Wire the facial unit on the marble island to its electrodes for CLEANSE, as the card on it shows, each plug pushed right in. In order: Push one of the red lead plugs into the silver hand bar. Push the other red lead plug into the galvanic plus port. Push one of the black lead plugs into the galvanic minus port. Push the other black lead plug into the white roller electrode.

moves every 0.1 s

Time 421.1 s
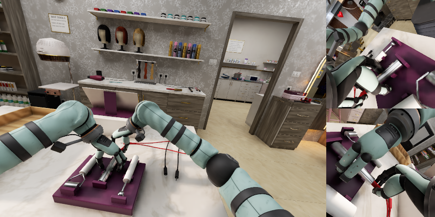C521 R466587348500600503401500513012t513526604i520550606m506551606e550569316 L464589328500600501400500501043t513489604i520433605m505433605e414560266

R500488504t500493500i500508500m500507500 L499488500m501499500
R502480503501501500500t500495500 L500479499
R508472503502502502500t500498501i500503500m499503500 L501476497
R513468504503502504500 L501478497501499500500
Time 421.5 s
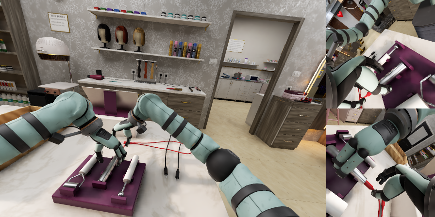C522 R468579350499600504401499514024t513521604i520558606m506557606e551564315 L465581328500600501400500501043t513489604i520433605m506433605e415555265

R518470506505502505500 L500484498
R522474508507503506500 L499490499
R522480507509502507500 L496493498501498499500
R519486505511499507500 L492492496503495499500
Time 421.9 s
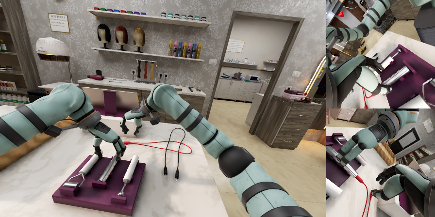C521 R476568354490598515402488517024t513521605i520557605m505558605e560562316 L464577328500600502400501499044t513489604i520433605m506432605e413553265

R513490502512498507500 L485489493504491500500
R508493500511497506500 L481486491505488499500
R505496499508497505500 L481486491505486498500
R503497499505499503500 L483488492505484499500
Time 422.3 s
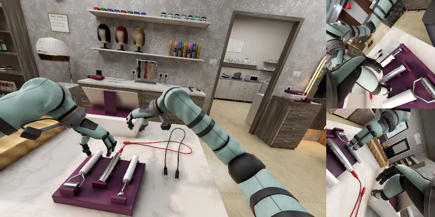C521 R480565356480593530403476510024t513521605i520557605m505558605e567567315 L456571326501600509402502482044t513489604i520433605m506432605e403552258

R502498499503500501500 L488491494505484498500
L493493495505485497500
R500499499 L495494495508487498500
L495495495510488498500
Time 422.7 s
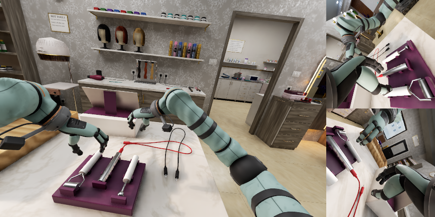C521 R481565356479592532404475509024t513521605i520557605m505558605e568568315 L452569324500598519409508460044t513489604i520433605m506432605e394552250

L496496494511491497500
L496496494511493498500e487505485
L497497496509495499500e491503489
L499498497506498499500
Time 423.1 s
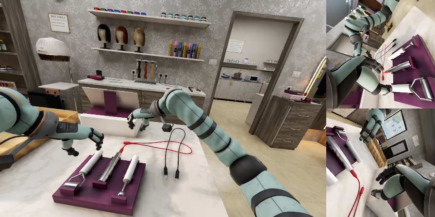C521 R480565356479592532404475509024t513521605i520557605m505558605e568568315 L451567323500594534414518451044t513489604i520433605m506432605e388554244

L500499498
hold
hold
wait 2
R501499498 L501498499
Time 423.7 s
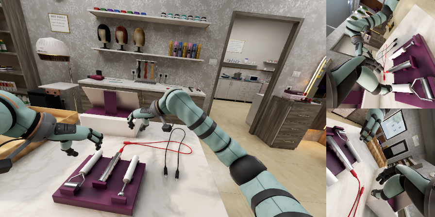C521 R480565356479592532404475509024t513521605i520557605m505558605e568568315 L450567323500593536415519452044t513489604i520433605m506432605e388555243

R501499498 L501498499500499500500
hold
hold
hold
B498496502
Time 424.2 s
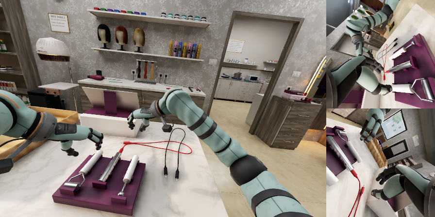C521 R481565356479592532404475509024t513521605i520557605m505558605e569568315 L451567323500593536415519451044t513489604i520433605m506432605e388554243

B495489506
L503498499 B491481510
B487473513
B484465517
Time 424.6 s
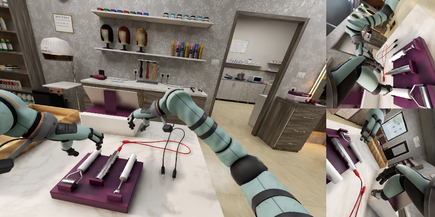C521 R481565355479592532404475509024t513521605i520557605m505558605e570568315 L451567322500593536415519451044t513489604i520433605m506432605e389554243

B481459520
B478454523
B476449526
B475444528
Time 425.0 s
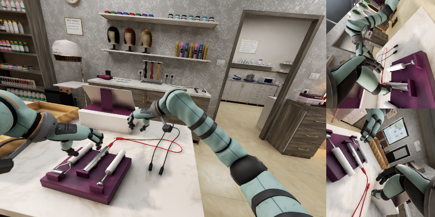C521 R481565356479592532404475509024t513521605i520557605m505558605e569568315 L451567323500593536415519451044t513489604i520433605m506432605e388554243

B474440529
B472438530
B471438531
B472438531
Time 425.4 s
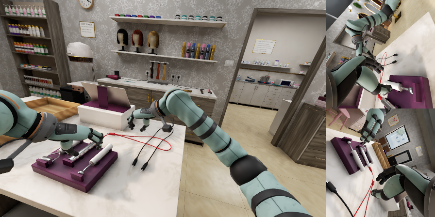C521 R481565356479592532404475509024t513521605i520557605m505558605e568568315 L451567323500593536415519451044t513489604i520433605m506432605e387554243

B473439531
B473440530
B474443528
B476448526
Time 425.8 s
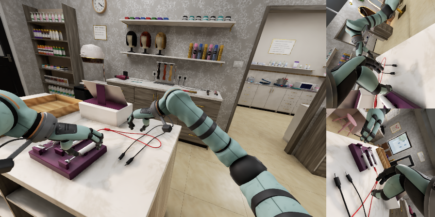C521 R480565356479592532404475509024t513521605i520557605m505558605e568568315 L450567323500593536415519451044t513489604i520433605m506432605e387555243

B479453524
B481458521
B484465517
B487472514
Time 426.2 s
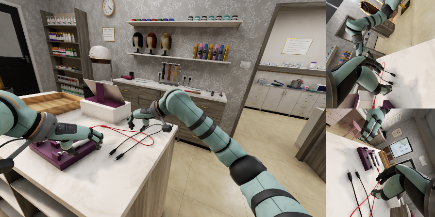C521 R480565356479592532404475509024t513521605i520557605m505558605e568568315 L450567323500593536415519451044t513489604i520433605m506432605e387555243

B490480510
B494487507
hold
B501497502
